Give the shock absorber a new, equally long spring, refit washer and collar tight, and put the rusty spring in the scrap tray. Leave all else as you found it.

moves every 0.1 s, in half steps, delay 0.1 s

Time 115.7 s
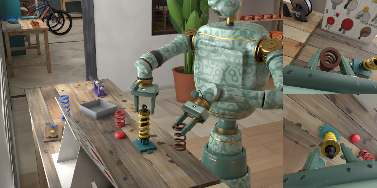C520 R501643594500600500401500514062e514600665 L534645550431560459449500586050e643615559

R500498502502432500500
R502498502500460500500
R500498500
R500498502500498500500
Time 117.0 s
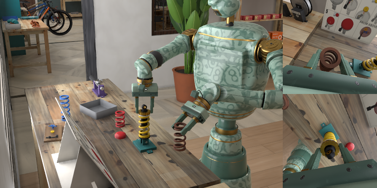C520 R501643595500600501400500508053e514600664 L534645550431560459449500586050e643615559

R504500500498606500500
R504500500498610502500
R504500500496608502500
R504500502498608502500
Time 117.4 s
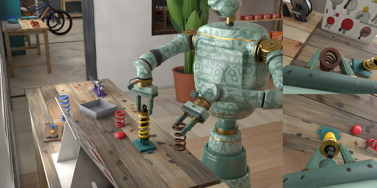C520 R501643594500600500435500576053e513598665 L534645550431560459449500586050e643615559

R504500502498608500500
R504500502498608500500
R504500502496610500500
R504500502496610500500e490484507
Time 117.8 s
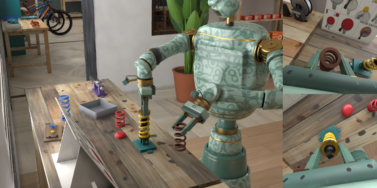C520 R501643594500600501508499600053e513596665 L534645550431560459449500586050e643615559

R504500502496610500500
R502500502496608502500
R502500502498608502500
R502500502498610502500
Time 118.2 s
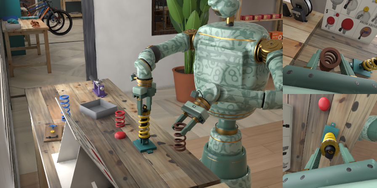C520 R501643594500600501576500565053e512593665 L534645550431560459449500586050e643615559

R502500502496610502500
R502500502496608502500
R502500504498610504500
R502500504500608504500
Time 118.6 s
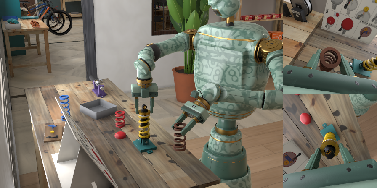C520 R501643594501600500599499489053e511590666 L534645550431560459449500586050e643615559

R502500504500608504500
R502502504498608504500
R502502504500608504500
R502502504500608502500e502480496
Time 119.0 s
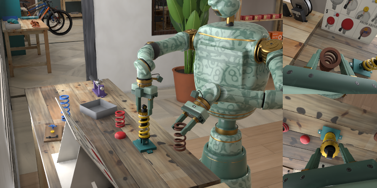C520 R501643594500600499570499429053e511588666 L534645550431560459449500586050e643615559

R502502504500608502500
R502502504500606502500
R502502504500590500500
R502502504500570500510
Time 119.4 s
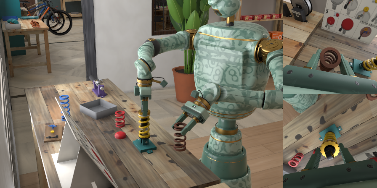C520 R501643594500600500491500400053e511584666 L534645550431560459449500586050e643615559

R502502504500542500509
hold
hold
hold
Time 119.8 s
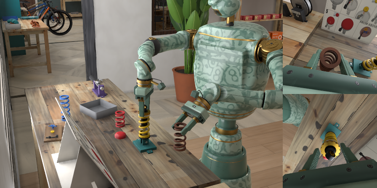C520 R501644594500600500466500406062e511584666 L534645550431560459449500586050e643615559

hold
R502498502500474500500
R502498502500444500500
R500498502500418500500
R500498500502402498500
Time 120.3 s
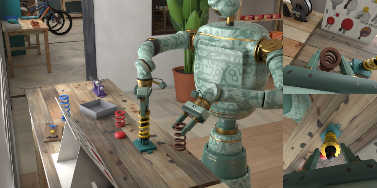C520 R501644594500600500485500401062e511584666 L534645550431560459449500586050e643615559

R500498500502394498500
R502500500502392500500
R502498502500394500500
R502500502502394498500e500508500
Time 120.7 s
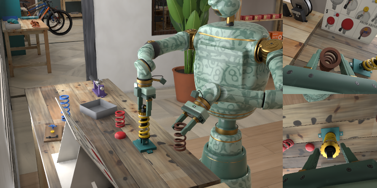C520 R501644594500600500565500424062e511589666 L534645550431560459449500586050e643615559

R500498500502394498500
R500498500502392500500
R502498500502394500500
R502500502502392500500
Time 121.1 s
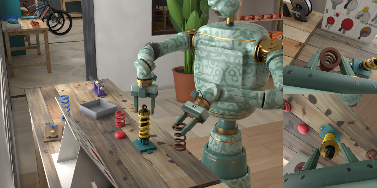C520 R501644594500600500600500493062e511591666 L534645550431560459449500586050e643615559

R502498500502392498500
R500498500502392498500
R500498502500394500500
R502498502500392500500
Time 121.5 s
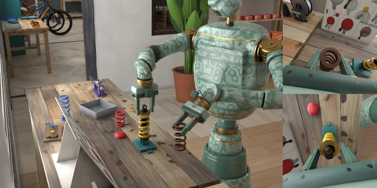C520 R501644594500600500575500566062e512594666 L534645550431560459449500586050e643615559

R500500502502392500500
R500498500502394500500
R502500500502394500500
R502500502502392500500
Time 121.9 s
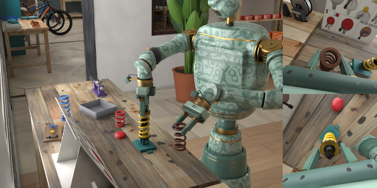C520 R501644594500600500515500599062e513596665 L534645550431560459449500586050e643615559

R502498500502392498500
R500498500502392498500e504502498
R500498500502394500500
R500498502500394500500
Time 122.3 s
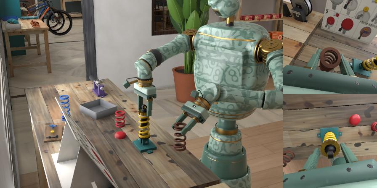C520 R501644594500600500440500580062e514598665 L534645550431560459449500586050e643615559

R502498502500394498500
R500498502502394500500
R500500500502410500500
R502500500500430500500
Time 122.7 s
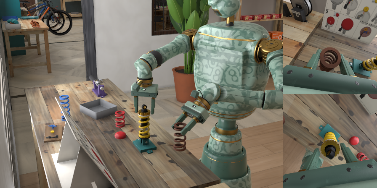C520 R501644594500600500400500506062e515600664 L534645550431560459449500586050e643615559

R502498502500460500500
hold
hold
R500498500500500500482
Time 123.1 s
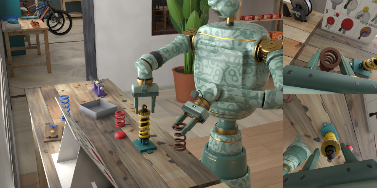C520 R501644595500600500402500481062e515601665 L534645550431560459449500586050e643615559

hold
hold
hold
R504498500500506500500
R504498500500528500500
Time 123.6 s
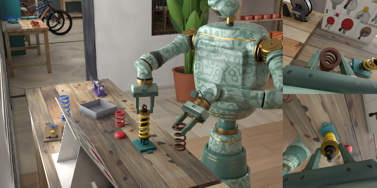C520 R501644595500600500402500481053e515601664 L534645550431560459449500586050e643615559

R504498500498554500500
R504498502498578500500
R504500502498596500500
R504500502498604502500
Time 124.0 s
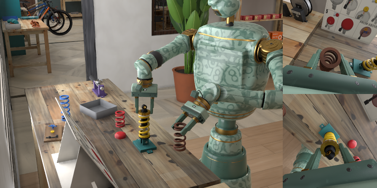C520 R501644594500600500403500525053e514600665 L534645550431560459449500586050e643615559

R504500502498606502500
R504500502498604502500
R504500502498606502500
R504500502498606500500
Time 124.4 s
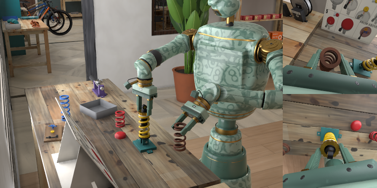C520 R501644594500600500448500585053e513598665 L534645550431560459449500586050e643615559

R504500502498606500500e494484502
R504500502498606500500
R504500502498604500500
R504500502496606500500
